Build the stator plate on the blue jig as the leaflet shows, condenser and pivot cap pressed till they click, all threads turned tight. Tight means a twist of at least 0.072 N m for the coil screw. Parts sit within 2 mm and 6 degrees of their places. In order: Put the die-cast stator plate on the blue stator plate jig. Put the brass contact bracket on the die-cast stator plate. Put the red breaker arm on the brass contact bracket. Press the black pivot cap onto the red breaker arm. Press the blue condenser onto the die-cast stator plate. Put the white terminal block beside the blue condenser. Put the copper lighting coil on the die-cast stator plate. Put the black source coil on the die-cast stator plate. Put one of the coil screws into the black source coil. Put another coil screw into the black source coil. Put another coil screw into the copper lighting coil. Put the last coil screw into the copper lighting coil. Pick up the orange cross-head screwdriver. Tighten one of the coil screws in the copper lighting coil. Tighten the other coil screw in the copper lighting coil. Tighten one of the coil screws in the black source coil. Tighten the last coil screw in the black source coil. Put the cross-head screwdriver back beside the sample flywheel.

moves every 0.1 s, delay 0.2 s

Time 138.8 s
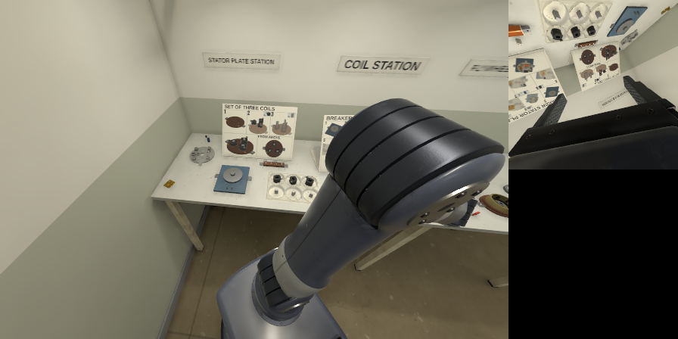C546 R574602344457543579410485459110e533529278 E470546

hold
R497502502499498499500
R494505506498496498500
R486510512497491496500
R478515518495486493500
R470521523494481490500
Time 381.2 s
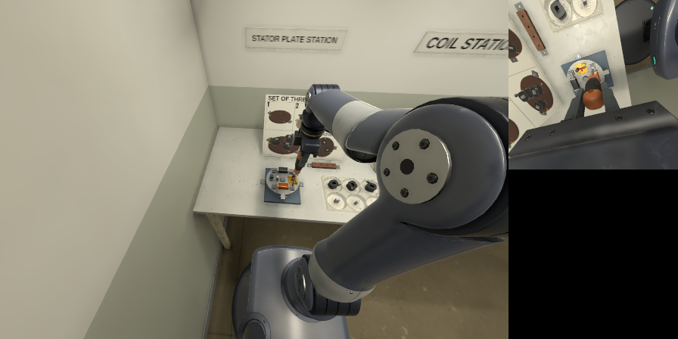C553 R542616347500600500466500406031e541527269 E506553

R501495500500479500500
R501497500500455500500
R501500499500444500500
R501500499500441500500
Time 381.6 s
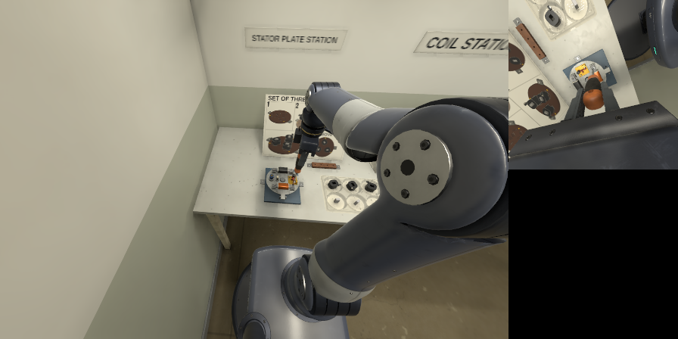C553 R542615347500600500494500400031e541526269 E506553

R501499500500441501500
R500499500500442501500
R500500500500441500500
R500500500500441500500
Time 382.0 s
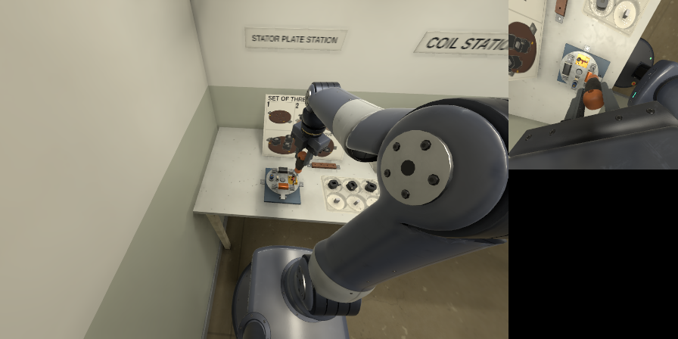C553 R542615347500600500573500431031e541526269 E506553

R501499500500443501500
R501499500500442501500
R500500500500441500500
R500500500500441500500
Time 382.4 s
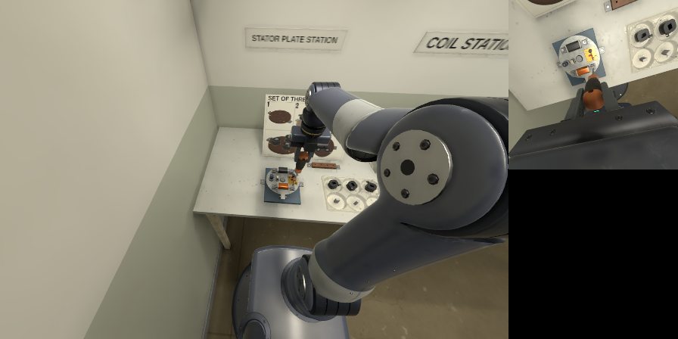C553 R542615347500600500597500524031e541526269 E506553

R500499499500442501500
R500499499500441501500
R500500499501442500500
R500500500501441500500
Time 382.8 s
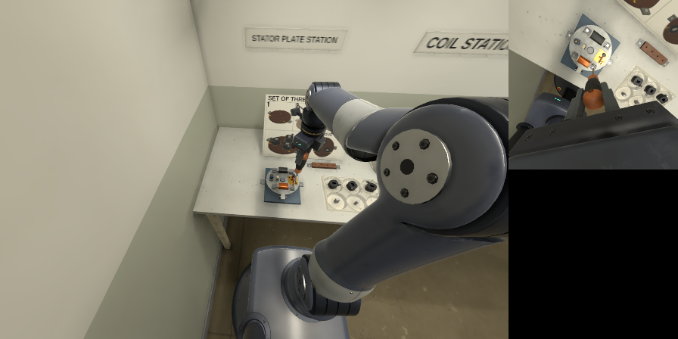C553 R542615347500600500554500584031e541527269 E506553

R500499499500441500500
R500499499500441500500
R501499499500441501500
R501500499500441501500
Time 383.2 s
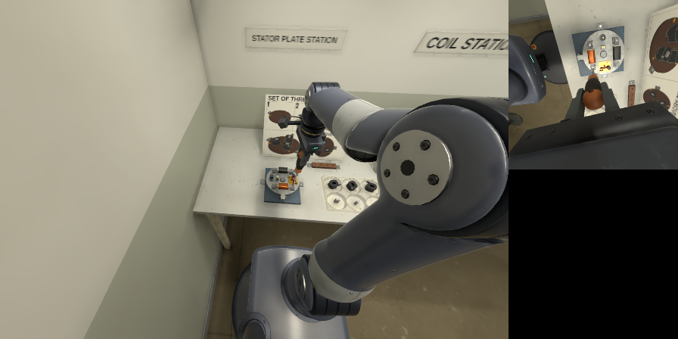C553 R542615347500600500470500595031e541526268 E506553

R501500500500442501500
R500499500501445500500
R500499499501467500500
R500500499500489500500
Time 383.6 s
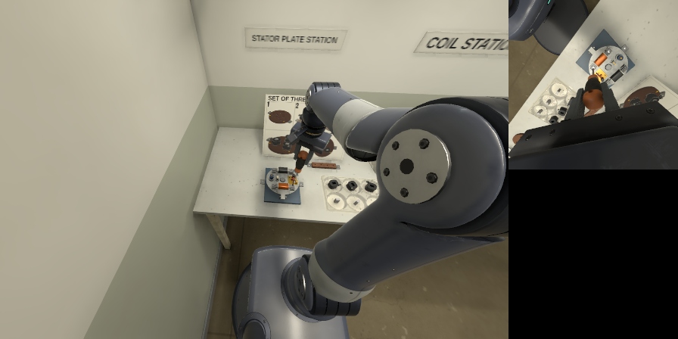C553 R542615347500600500408500539031e541527269 E506553

R501500500500498500500
R501499500
hold
R500500499
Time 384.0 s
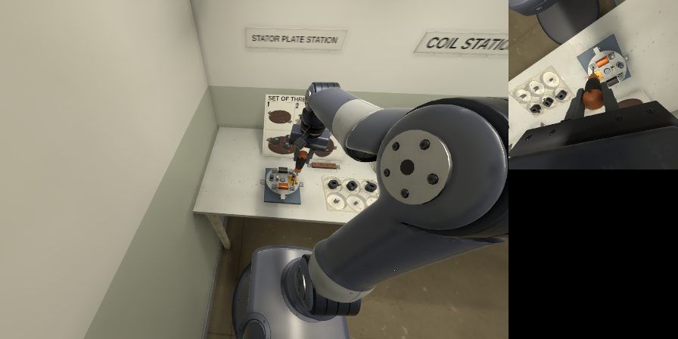C553 R542615347500600500404500529031e541526269 E506553

R500503499
R501505499500504500500
R501504500500524500500
R501502500499546500500
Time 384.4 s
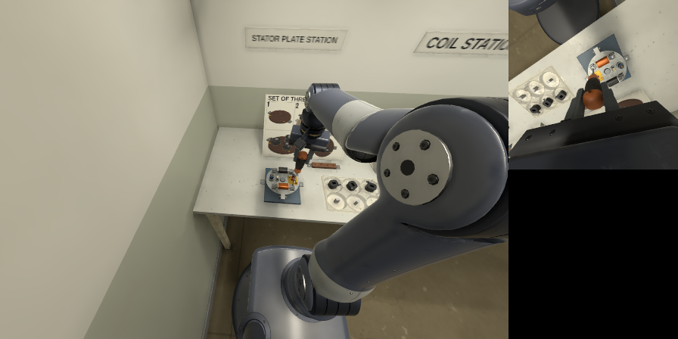C553 R542616347500600500405500532031e541527269 E506553

R501502500499556500500
R501502500500559500500
R500502500500560499500
R500502500500560499500
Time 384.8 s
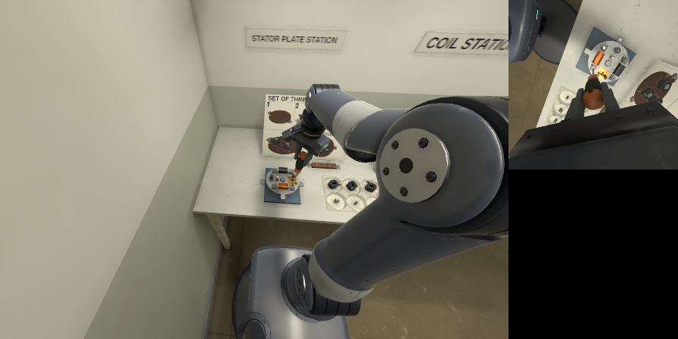C553 R542617347499600500452500588031e541527269 E506553

R501502500500559500500
R502502500500559500500
R501502501500558499500
R501502501500559499500
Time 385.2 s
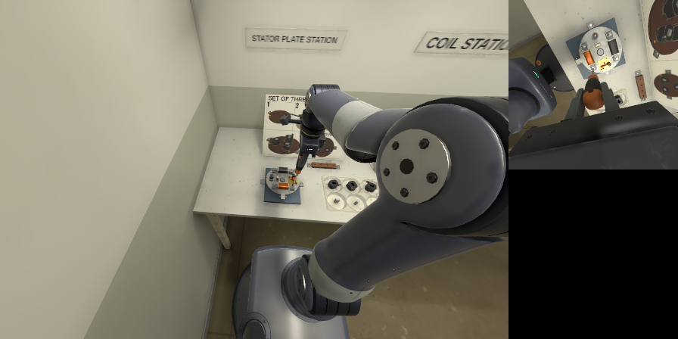C553 R542617347500600500547500588031e541527269 E506553

R501502500500560499500
R502502500500560499500
R502502500500560499500
R502502500500559499500
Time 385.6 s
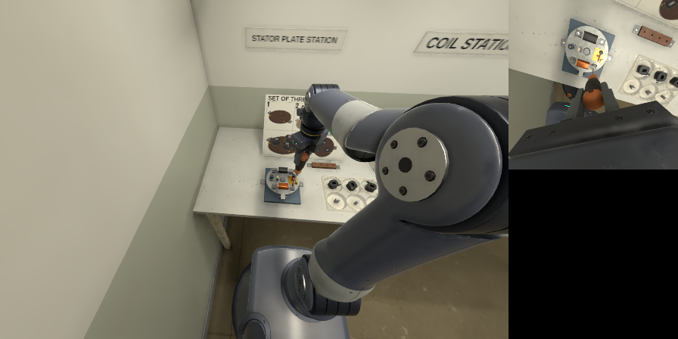C553 R542617347500600500595500530031e541527269 E506553

R501502499500558499500
R501502499500559499500
R501502499500560499500
R501502499500560499500
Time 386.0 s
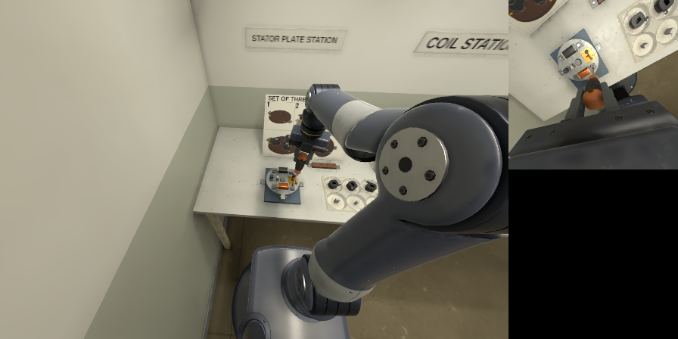C553 R542617347500600500585500447031e541527269 E506553

R501502499500559499500
R501502499499560499500
R501502500499560499500
R501502499499556499500
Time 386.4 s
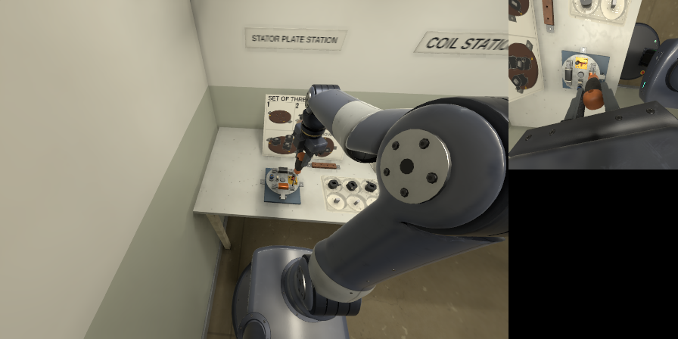C553 R542617347500600500513500401031e541527269 E506553

R501499499500535499500
R501496499500508499500
R501495500500478499500
R501497500500455500500
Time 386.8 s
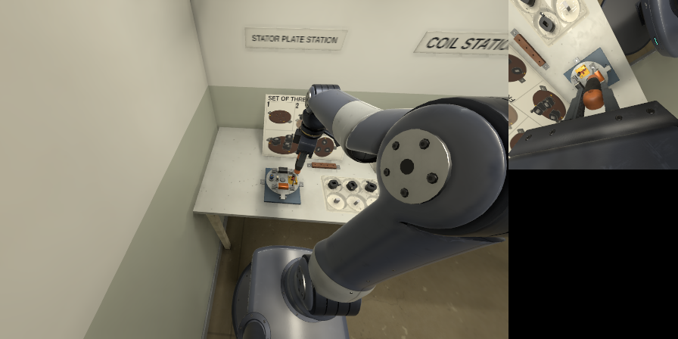C553 R542616347500600500463500407031e541526269 E506553

R501499500500444501500
R501500500500442501500
R501500500500442500500
R500500499500441500500
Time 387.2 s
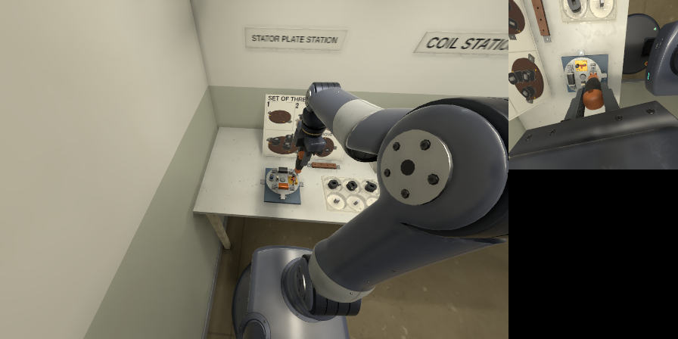C553 R542616347500600500537500407031e541527269 E506553

R500499499500442500500
R500499500500443501500
R501499500500441501500
R501500500500441500500
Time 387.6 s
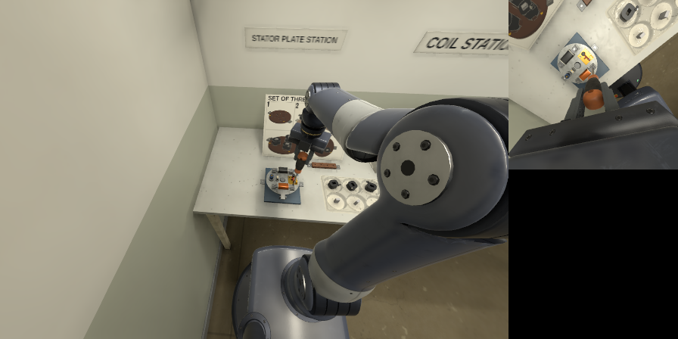C553 R542615347500600500598500480031e541526269 E506553

R500500500500442500500
R500500500500442501500
R500499500500442501500
R500499499501442500500
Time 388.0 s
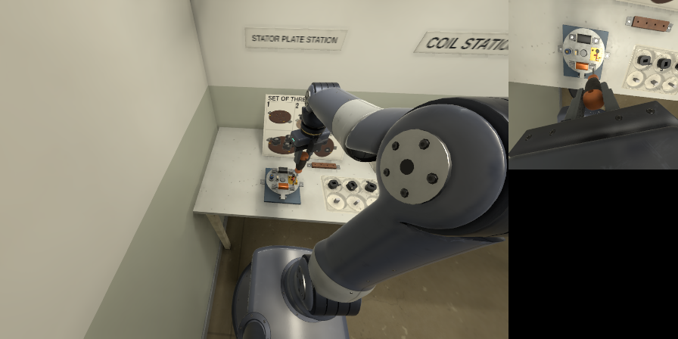C553 R542616347500600500578500563031e541527269 E506553

R500499499501443500500
R500499499500442500500
R500500500500442500500
R500500500500442501500
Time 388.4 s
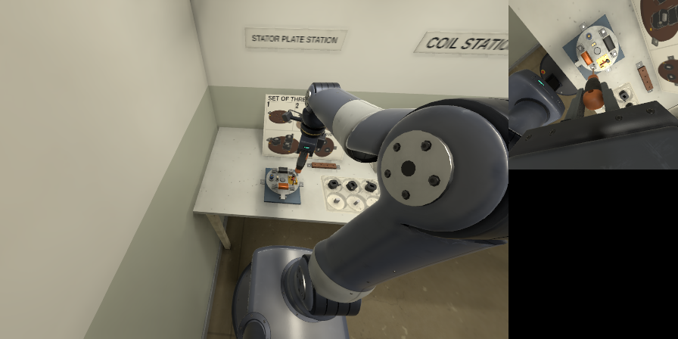C553 R542615347500600500513500599031e541526269 E506553

R501500499500441501500
R501499499500441500500
R500499499501441500500
R500500499501445501500
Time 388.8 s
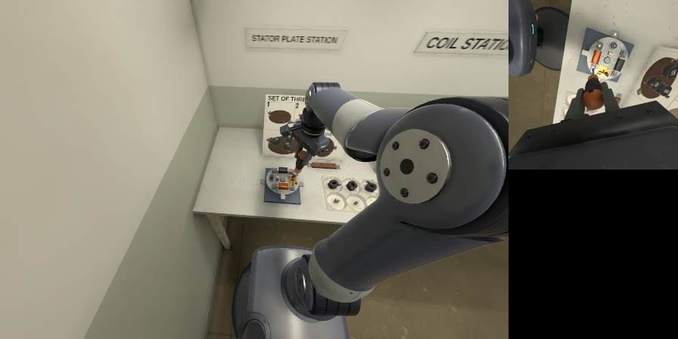C553 R542616347500600500433500574031e541527269 E506553

R501503499500466501500
R501505500500492500500
R501504500500522500500
R500502500500545500500
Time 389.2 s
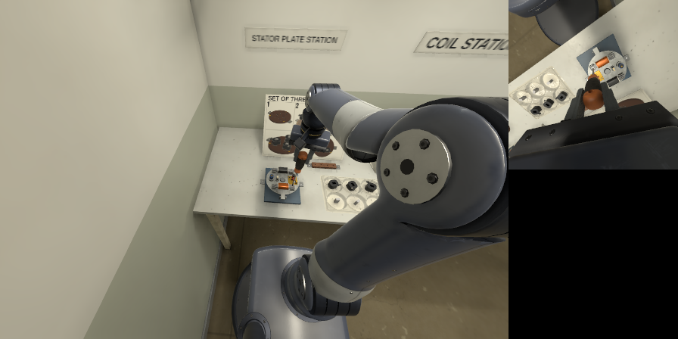C553 R542617347499600500405499532031e541527269 E506553

R500502500500555499500
R500502500500557499500
R501502500500558500500
R501502500500558500500
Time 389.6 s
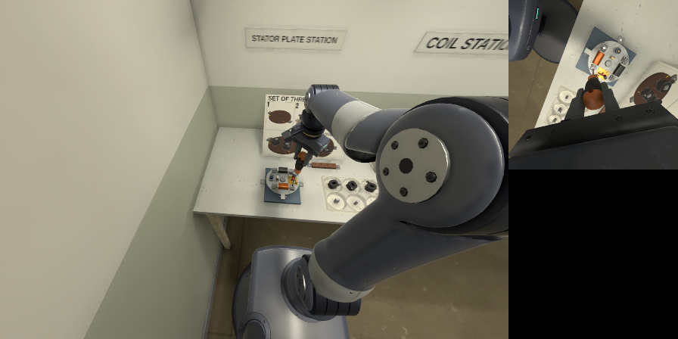C553 R542617347500600500451500587031e541527269 E506553

R501502500500558500500
R501502501500558499500
R501502501500557499500
R501502500500559499500
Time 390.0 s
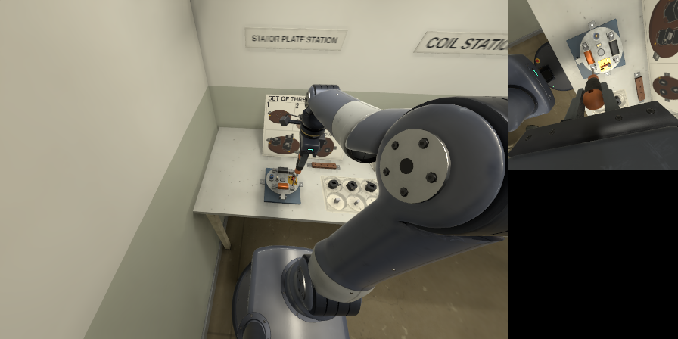C553 R542617347500600500533500594031e541527269 E506553

R502502500501558499500
R502502500500558499500
R502502500500558499500
R501502500500558499500
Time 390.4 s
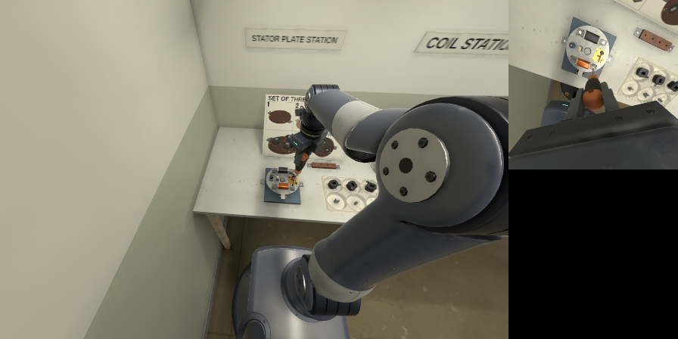C553 R542617347500600500597500526031e541527269 E506553

R501502499500558499500
R501502499500558499500
R501502499500558499500
R501502500500557499500
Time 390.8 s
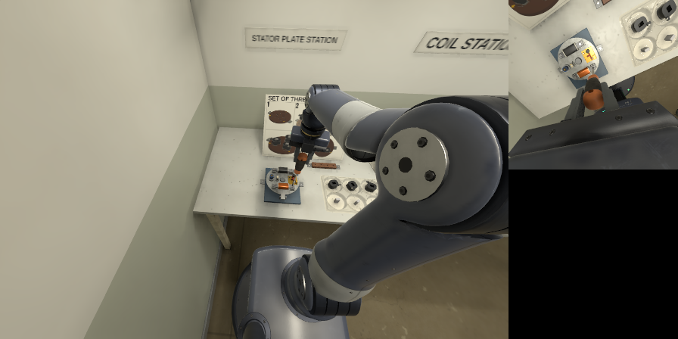C553 R542617347500600500588500453031e541527269 E506553

R501502500500558499500
R501502499500557499500
R501502499500557499500
R501502499499555499500
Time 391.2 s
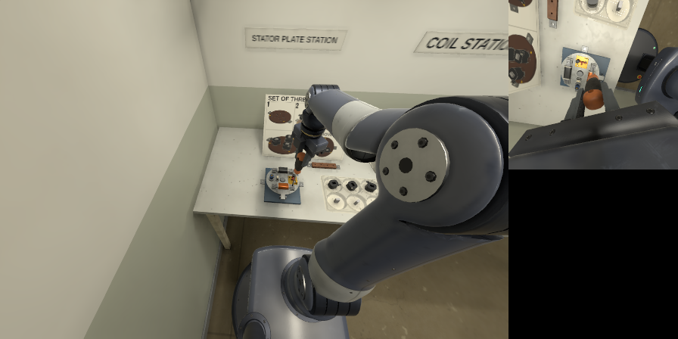C553 R542617347500600500524500403031e541527269 E506553

R501502500499542499500
R501502499500526499500
R501502499500513499500
hold
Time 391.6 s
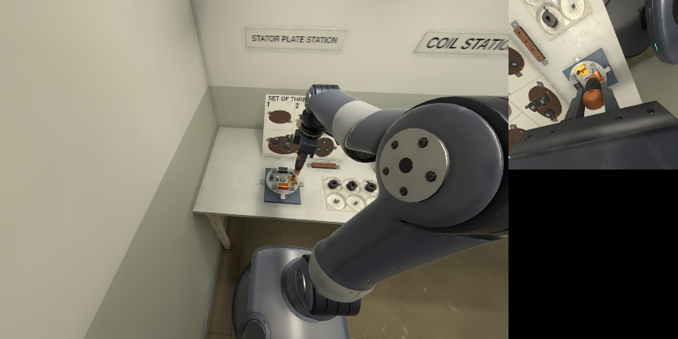C553 R542617347500600500464500407031e541527269 E506553

hold
R501499500
R501496500500496500500
R501495500500476500500
R501497499500454500500
